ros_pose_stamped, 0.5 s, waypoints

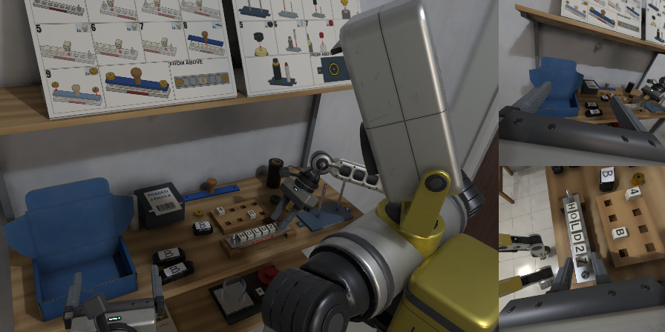R 431 -171 57, 12 54 -84, 98 -22 0, 34. L 326 359 262, 89 -44 -7, -45 -89 -4, 110. Base. Camera -123 526 774, 60 -60 -52, -66 -75 9
right_pose: {position: {x: 0.4308, y: -0.1709, z: 0.0575}, orientation: {x: -0.747, y: -0.600, z: -0.223, w: 0.180}}
right_gripper: {position: 0.0339}
left_pose: {position: {x: 0.3257, y: 0.3594, z: 0.2621}, orientation: {x: 0.709, y: -0.181, z: 0.667, w: 0.144}}
left_gripper: {position: 0.1100}
base: {forward: 0.0000, left: 0.0000, turn_left: 0.000}

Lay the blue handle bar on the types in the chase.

right_pose: {position: {x: 0.4960, y: -0.1606, z: 0.0815}, orientation: {x: -0.819, y: -0.490, z: -0.258, w: 0.148}}
right_gripper: {position: 0.0599}
left_pose: {position: {x: 0.3257, y: 0.3595, z: 0.2621}, orientation: {x: 0.709, y: -0.181, z: 0.667, w: 0.144}}
base: {forward: -0.0002, left: 0.0001, turn_left: 0.000}
